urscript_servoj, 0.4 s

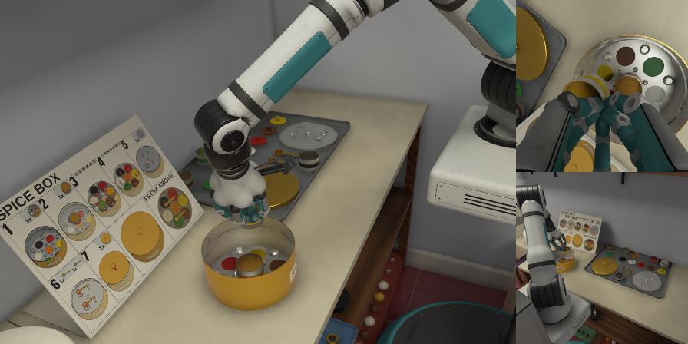R joints -52 38 89 -19 64 -17, 463 396 154, 13 -30 -95, 22 94 -26, 4, tips 0 -12 145, 13 -3 146, 3 4 146, -7 11 145, -9 -4 147. Torso joints 658. Base. Camera 1 960 708, 51 -68 -53, -83 -55 -9
servoj([-0.9032, 0.6549, 1.5497, -0.3264, 1.1129, -0.2940])
rq_move(248)
set_thumb([0.000, -0.012, 0.145])
set_index([0.013, -0.003, 0.146])
set_middle([0.003, 0.004, 0.146])
set_ring([-0.007, 0.011, 0.145])
set_little([-0.009, -0.004, 0.147])
set_torso([0.658])
set_base([0.000, 0.000, 0.0000])

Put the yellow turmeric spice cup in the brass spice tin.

servoj([-0.8887, 0.7147, 1.5700, -0.3275, 1.0311, -0.2870])
rq_move(255)
set_thumb([0.000, -0.006, 0.142])
set_index([0.002, -0.001, 0.141])
set_middle([-0.003, -0.005, 0.139])
set_ring([-0.002, 0.004, 0.140])
set_little([0.003, 0.001, 0.139])
set_base([0.000, 0.000, 0.0001])
